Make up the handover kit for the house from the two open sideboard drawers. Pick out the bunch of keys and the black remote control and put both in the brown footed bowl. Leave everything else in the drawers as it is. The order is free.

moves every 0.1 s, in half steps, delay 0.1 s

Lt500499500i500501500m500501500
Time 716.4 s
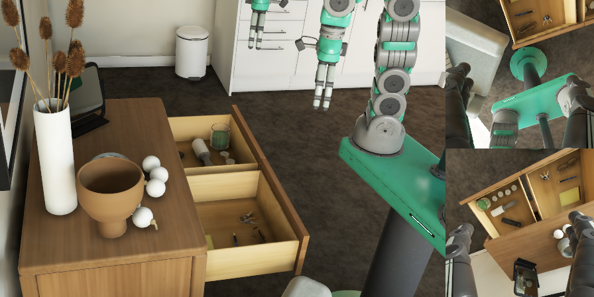C533 R537640638500600500488500401126t500425646i512574647m488574647e598560626 L573638545500600500512500599126t500575645i512426647m488426647e634561532

L496516507500498500500t500494500i500506500m500506500
L489542520500496500500t500488500i500512500m500512500
L481570532502494501500t500489500i500512500m500512500
L477588541502492501500t500491500i500511500m500511500
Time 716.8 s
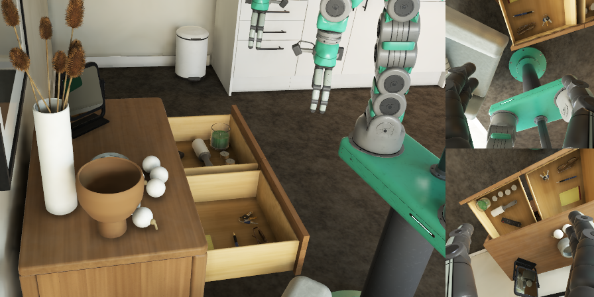C533 R537640639500600500488500401126t500425646i512574647m488574647e598560626 L571646548500600500510500600110t500564646i512437647m488437647e631564535

L473598547502490501500t500493500i500511500m500511500
L475602547502490501500t500494500i500511500m500511500
L473600549503492503500t500494500i500511500m500511500
L473600549503492503500t500493500i500511500m500511500
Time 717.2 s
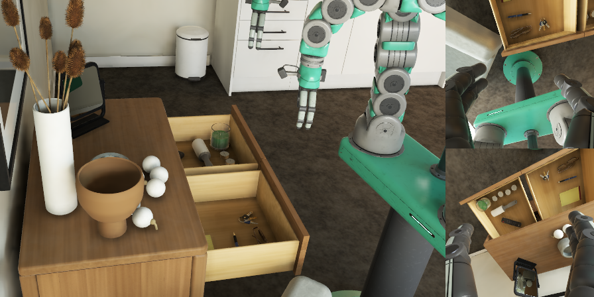C533 R537640639500600500488500401126t500425646i512574647m488574647e598560626 L566664557501600501504499600091t500557646i512449647m488449647e624571541

L473602549503490503500t500493500i500511500m500511500
L473604547503490503500t500492500i500511500m500511500
L475602547503490503500t500491500i500505500m500505500
L473602549503490503500t500491500i500504500m500504500
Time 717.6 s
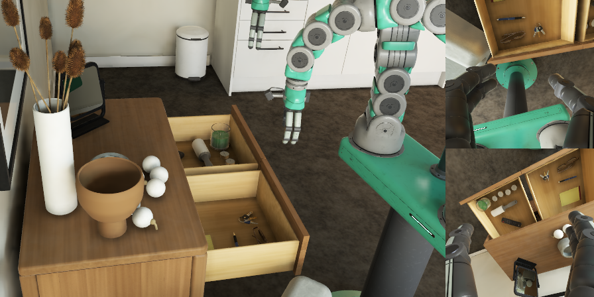C533 R537640639500600500488500401126t500425646i512574647m488574647e598560626 L559687568500600503496497600068t500547646i512462647m488462647e612585551

L473602549502490501500t500491500
L470600550503492503500t500500499i500504499m500504499
L473602549503492503500t500492499i500509499m500509499
L473602549503490503500t500496500i500501500m500501500
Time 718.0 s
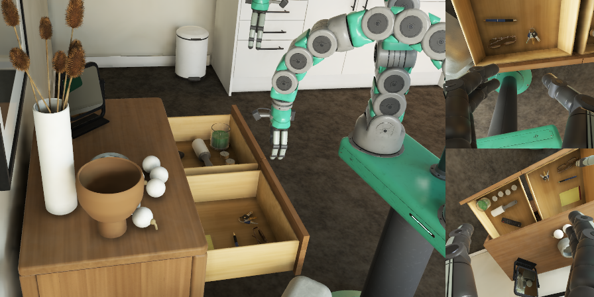C533 R537640639500600500488500401126t500425646i512574647m488574647e598560626 L555706576500600504491496600059t500541646i512465646m488465646e604596558

L473602547503490503500t500492499i500503500m500503500
L476604543504492501500t500500501i500496500m500496500
L480608538503492503500t500501500
L481612532503494503500
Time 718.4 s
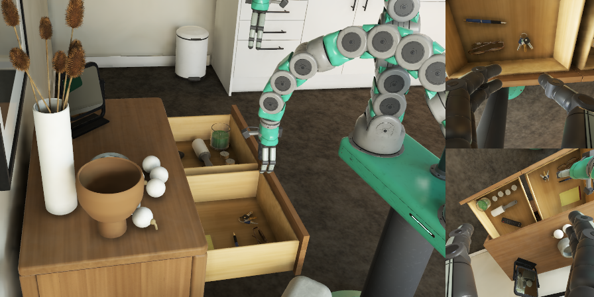C533 R537640639500600500488500401126t500425646i512574647m488574647e598560626 L549730587500600505484495599053t500536646i512466646m488466646e592616567

L485612525503494503500
L487614519
L492612514501496502500
L495614511
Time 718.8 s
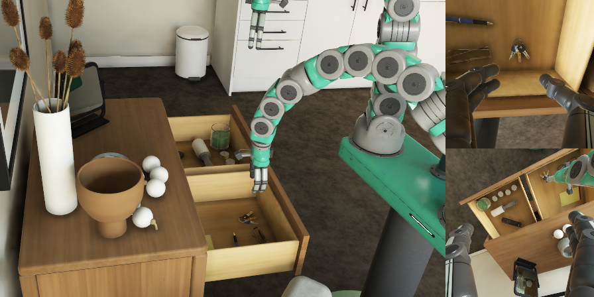C533 R537640638500600500488500401126t500425646i512574647m488574647e598560626 L547750591500600506481494598055t500536645i512465646m488465646e586630570

L496602507
L499590502
L501558498
L501528498
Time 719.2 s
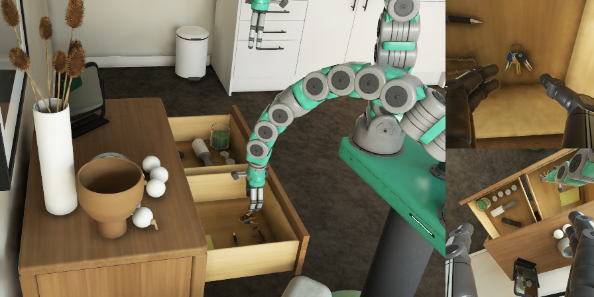C533 R537640639500600500488500401126t500425646i512574647m488574647e598560626 L546771592500600506481494598055t500536645i512465646m488465646e580649573

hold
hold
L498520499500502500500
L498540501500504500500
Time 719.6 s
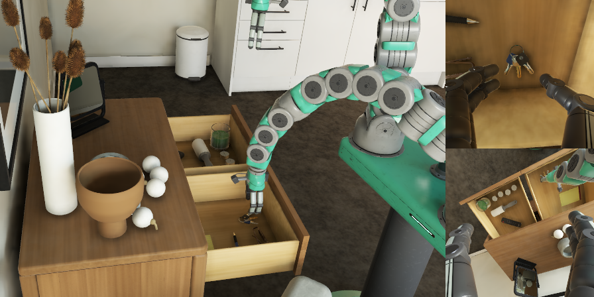C533 R537640639500600500488500401126t500425646i512574647m488574647e598560626 L546771592499600506481494598055t500536645i512465646m488465646e580649573

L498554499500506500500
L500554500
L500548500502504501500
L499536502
